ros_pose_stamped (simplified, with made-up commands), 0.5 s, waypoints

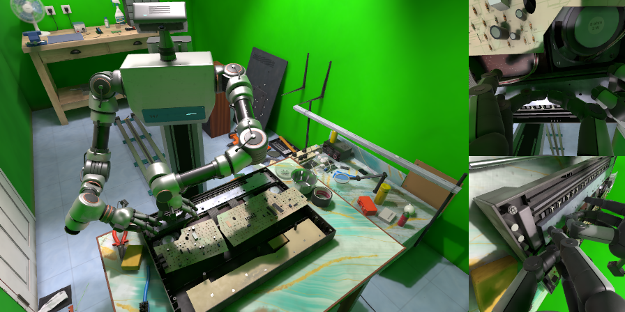R 512 -106 65, 3 78 -62, -20 61 76, 0, tips 0 26 136, 23 9 156, 0 34 156, -23 9 155. L 471 -13 57, -2 12 -99, 17 -98 -12, 0, tips 0 10 128, 23 -78 145, 0 -8 131, -23 -80 144. Base. Camera 1162 116 882, -79 11 -61, 13 99 0
right_pose: {position: {x: 0.5122, y: -0.1057, z: 0.0647}, orientation: {x: -0.084, y: 0.897, z: 0.431, w: 0.055}}
right_gripper: {position: 0.0000}
right_thumb: {thumb_x: 0.0000, thumb_y: 0.0257, thumb_z: 0.1356}
right_index: {index_x: 0.0230, index_y: 0.0095, index_z: 0.1556}
right_middle: {middle_x: 0.0000, middle_y: 0.0337, middle_z: 0.1559}
right_ring: {ring_x: -0.0230, ring_y: 0.0091, ring_z: 0.1552}
left_pose: {position: {x: 0.4706, y: -0.0134, z: 0.0573}, orientation: {x: -0.995, y: -0.085, z: 0.005, w: 0.060}}
left_gripper: {position: 0.0000}
left_thumb: {thumb_x: 0.0000, thumb_y: 0.0098, thumb_z: 0.1285}
left_index: {index_x: 0.0230, index_y: -0.0777, index_z: 0.1449}
left_middle: {middle_x: 0.0000, middle_y: -0.0076, middle_z: 0.1309}
left_ring: {ring_x: -0.0230, ring_y: -0.0802, ring_z: 0.1441}
base: {forward: 0.0000, left: 0.0000, turn_left: 0.000}

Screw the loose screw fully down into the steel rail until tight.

right_pose: {position: {x: 0.5123, y: -0.1050, z: 0.0605}, orientation: {x: -0.086, y: 0.899, z: 0.425, w: 0.057}}
right_thumb: {thumb_x: 0.0000, thumb_y: 0.0320, thumb_z: 0.1310}
right_index: {index_x: 0.0230, index_y: -0.0053, index_z: 0.1513}
right_middle: {middle_x: 0.0000, middle_y: 0.0214, middle_z: 0.1551}
right_ring: {ring_x: -0.0230, ring_y: 0.0090, ring_z: 0.1552}
left_pose: {position: {x: 0.4715, y: -0.0134, z: 0.0562}, orientation: {x: -0.995, y: -0.085, z: 0.005, w: 0.059}}
left_gripper: {position: 0.0051}
left_thumb: {thumb_x: 0.0000, thumb_y: 0.0132, thumb_z: 0.1287}
left_index: {index_x: 0.0230, index_y: -0.0781, index_z: 0.1453}
left_middle: {middle_x: 0.0000, middle_y: -0.0106, middle_z: 0.1311}
left_ring: {ring_x: -0.0230, ring_y: -0.0795, ring_z: 0.1440}
base: {forward: -0.0006, left: -0.0002, turn_left: 0.000}
